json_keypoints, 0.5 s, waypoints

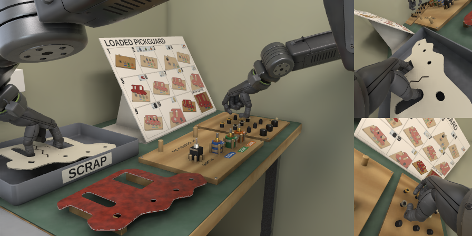R 549 -203 35, 7 1 -100, 99 11 7, 14, tips 14 20 90, 14 58 91, 5 36 62, -8 34 55, -18 33 50. L 615 313 11, -1 0 -100, -38 92 0, 33, tips 13 -17 104, 20 -65 105, 5 -61 104, -8 -35 47, -18 -35 43. Base. Camera -68 461 273, 78 -57 -26, -59 -81 1
{"right": {"points": [541.3, -204.2, 154.2, 532.3, -204.9, 33.4, 566.4, -201.1, 35.7], "thumb": [14.0, 20.2, 90.4], "index": [14.1, 58.1, 91.3], "middle": [5.5, 36.3, 62.5], "ring": [-8.5, 34.3, 55.3], "little": [-17.6, 33.1, 49.8]}, "left": {"points": [615.8, 313.0, 131.0, 605.0, 337.2, 11.0, 625.2, 288.1, 11.0], "thumb": [12.6, -17.3, 103.5], "index": [19.6, -65.1, 104.6], "middle": [5.3, -60.9, 104.1], "ring": [-8.4, -35.0, 47.3], "little": [-18.2, -34.7, 42.6]}, "base": [0.0, 0.0, 0.000]}

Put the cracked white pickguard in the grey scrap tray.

{"right": {"points": [541.3, -204.0, 154.3, 532.4, -204.8, 33.4, 566.3, -201.0, 35.8], "thumb": [14.1, 20.0, 90.4], "index": [14.1, 58.6, 91.2], "middle": [5.5, 36.3, 62.6], "ring": [-8.5, 34.3, 55.0], "little": [-18.2, 32.9, 50.0]}, "left": {"points": [616.4, 312.9, 126.4, 604.5, 339.8, 6.4, 626.9, 285.5, 6.4], "thumb": [12.9, -13.9, 103.7], "index": [20.0, -67.9, 104.7], "middle": [5.1, -64.1, 104.2], "ring": [-8.5, -35.1, 47.2], "little": [-17.9, -34.7, 42.5]}}
